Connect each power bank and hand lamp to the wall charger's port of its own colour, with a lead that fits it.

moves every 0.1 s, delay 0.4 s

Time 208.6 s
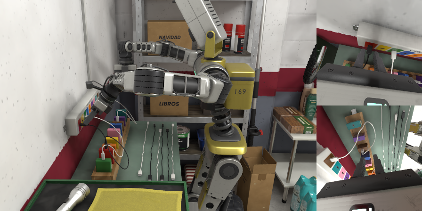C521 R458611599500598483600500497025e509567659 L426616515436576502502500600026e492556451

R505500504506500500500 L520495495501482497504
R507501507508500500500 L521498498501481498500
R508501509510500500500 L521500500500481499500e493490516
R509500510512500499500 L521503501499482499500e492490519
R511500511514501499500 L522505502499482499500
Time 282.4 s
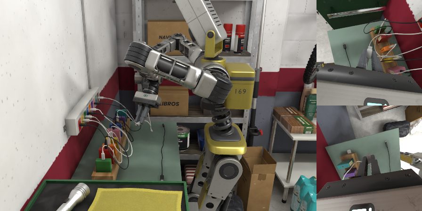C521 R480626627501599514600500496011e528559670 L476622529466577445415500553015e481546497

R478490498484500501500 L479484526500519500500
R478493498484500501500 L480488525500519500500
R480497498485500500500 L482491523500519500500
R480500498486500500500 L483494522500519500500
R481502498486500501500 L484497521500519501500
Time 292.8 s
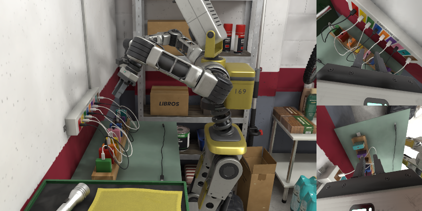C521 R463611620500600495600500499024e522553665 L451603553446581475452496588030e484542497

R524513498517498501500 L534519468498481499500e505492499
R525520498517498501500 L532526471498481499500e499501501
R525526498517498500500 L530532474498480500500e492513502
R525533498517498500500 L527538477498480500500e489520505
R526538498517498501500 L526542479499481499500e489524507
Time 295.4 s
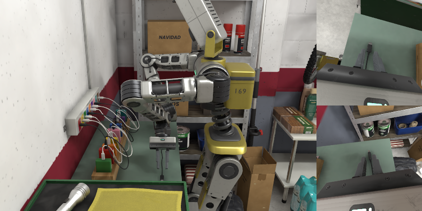C521 R507667623492564576599499511018e488582628 L503667503498577436400500503024e476580489

L500501500
hold
R500501500500500500482 L500501500500500500476
hold
hold
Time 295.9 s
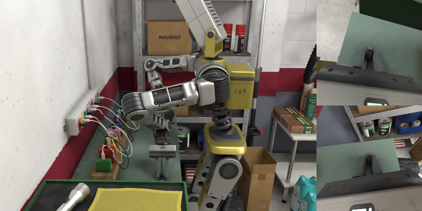C521 R506672628492564576599499511018e492589636 L502673498498576436400500503024e478588482

hold
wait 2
R500487499 L499487503
R498472497498500500500 L498472506
R492462497493500500500 L493462512500503500500
R486459499489501499500 L487459519500506500500
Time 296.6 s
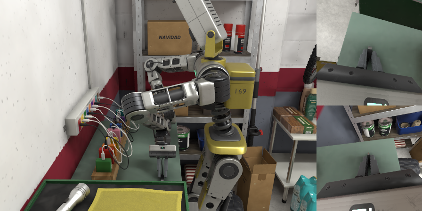C521 R506672628491564576599500511009e492589636 L503673498498576435400500503015e478588482

R482459500485502499500 L483458524500507500500
R479460500483501499500e540465546 L481459526500508500500
R478463501482501499500e547476546 L479460528499510500500e500464521
R478466502482501499500 L478462530499512500500e502460526
R478469502482501499500 L477465532500514500500e506459527
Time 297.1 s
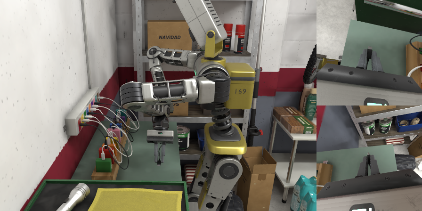C521 R502655627493573567599500510009e496574645 L498656505494577436400500509015e477578483

R477471502483501499500 L477467533500515500500e509462527
R477474502483501499500 L476469535500515500500e508472521
R477476502482501499500 L475470536500516500500e510474521
R477477502482501499500 L474471536500517500500e512474521
R478477502482501499500 L475471536500517501500e512478518
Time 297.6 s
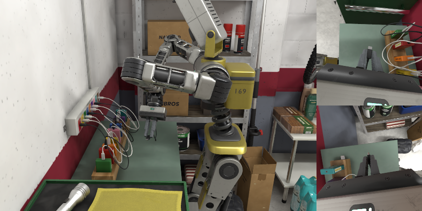C521 R490636628495592539600502508009e519561666 L487635521480577439405500531015e477559494

R478477502482501499500 L475471536501517501500e509485514
R477478501483501499500 L475472536501517500500e508489512
R477482501483502499500 L475476536500518500500
R478487501483502499500 L477480535500519500500
R479492502484501500500 L479483533500519501500
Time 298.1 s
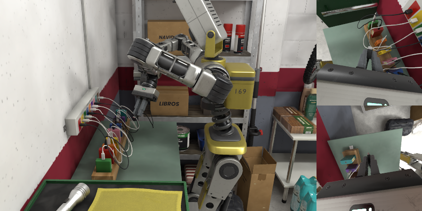C521 R478623629498600506600502505009e532561673 L473619541463576447418500558015e483545506

R480497501485501500500 L481487530500518501500
R481501501486501500500 L483492529500518500500
R481504501487501500500 L484495528500519500500
R481506501487501499500 L485497527501519500500
R482508500487501499500 L485498526501519500500
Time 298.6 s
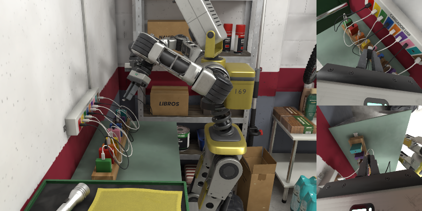C521 R466615630499597475600502502009e533562673 L461607560447576463442500582015e487541512

R482510500488501500500 L486500525500518500500
R483512499488501500500e486505494 L486500525500518501500
R483516496488501499500e483508492 L484501525501518501500
R484520491489501499500 L483501523501517500500
R489526484493501500500 L483502515500512500500
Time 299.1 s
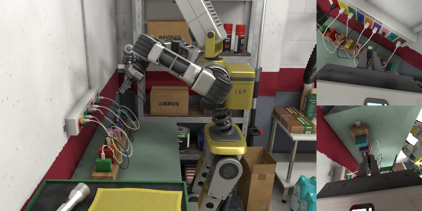C521 R455618630499587451600501500009e527565671 L453605575438577483474500597015e487542515

R494528479496500500500 L485502508500506500500
R498523480 L489501503
R499516486 L492501501
R500508493 L496501500500500500500
hold
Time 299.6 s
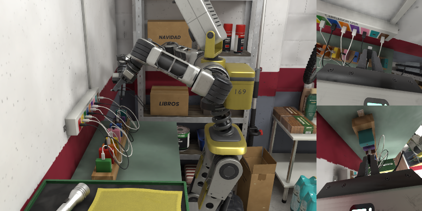C521 R448629625499577436600500498009e519571667 L444605586436576501501500600015e485546515

hold
hold
hold
hold
hold
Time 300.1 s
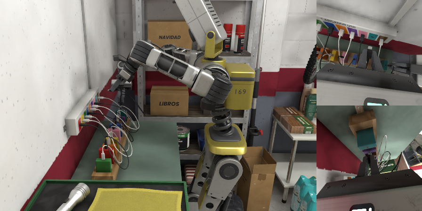C521 R447635620500576436600499499009e516574666 L441606587436577502502500600015e485548516

hold
hold
R500508500500501501500
R500516500
R500518500501501500500
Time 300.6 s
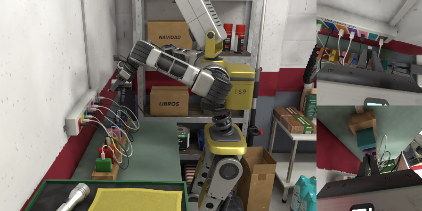C521 R447635620500577436600499499009e516574666 L441606587436577502502500600015e485548516

R499514500501501500500e497502498
R499513501e498501498
R500515501502500500500
R500514501
hold
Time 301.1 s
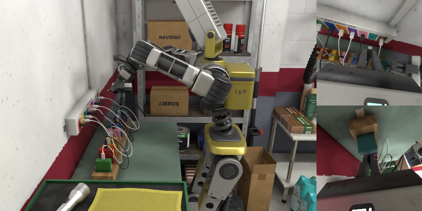C521 R447641620498577436600500497009e516576666 L441606587436577502502500600015e485548516

hold
hold
R500507501
R500503501501501500500
R500502501
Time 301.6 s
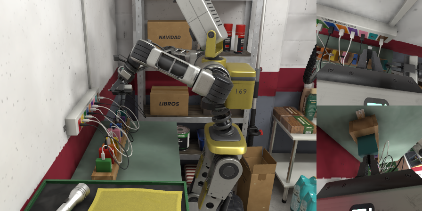C521 R447643620498577436600500497009e515577665 L442605586436576502502500600015e485547516

R500501500500500500516
hold
R499500500
hold
R500498502 L498501500
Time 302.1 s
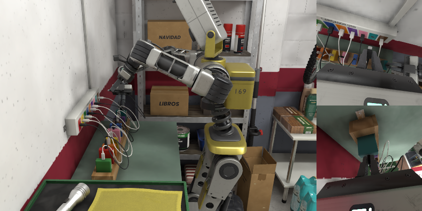C521 R447643620498577436600500497009e516577665 L441606587436577502502500600015e485548516

R501490508 L487506503
R501480516 L476512506
R501472524501500500500 L476521506
R503466527504500500500 L482528504
R507465523509500500500e511478506 L489527501500501501500
